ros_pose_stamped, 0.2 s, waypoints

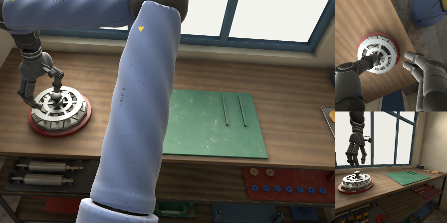R 703 124 209, 0 0 -100, -86 51 0, 69, tips 0 -47 176, 15 45 178, -15 45 178. Base. Camera -4 -320 986, 67 1 -74, 9 -99 7
pose: {position: {x: 0.7033, y: 0.1238, z: 0.2094}, orientation: {x: 0.493, y: -0.870, z: 0.002, w: 0.002}}
gripper: {position: 0.0690}
thumb: {thumb_x: 0.0000, thumb_y: -0.0465, thumb_z: 0.1765}
index: {index_x: 0.0152, index_y: 0.0449, index_z: 0.1782}
middle: {middle_x: -0.0152, middle_y: 0.0451, middle_z: 0.1784}
base: {forward: 0.0000, left: 0.0000, turn_left: 0.000}

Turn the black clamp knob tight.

pose: {position: {x: 0.6570, y: 0.1162, z: 0.2094}, orientation: {x: 0.606, y: -0.796, z: 0.001, w: 0.006}}
gripper: {position: 0.0703}
thumb: {thumb_x: 0.0000, thumb_y: -0.0468, thumb_z: 0.1765}
index: {index_x: 0.0152, index_y: 0.0461, index_z: 0.1781}
middle: {middle_x: -0.0152, middle_y: 0.0455, middle_z: 0.1784}
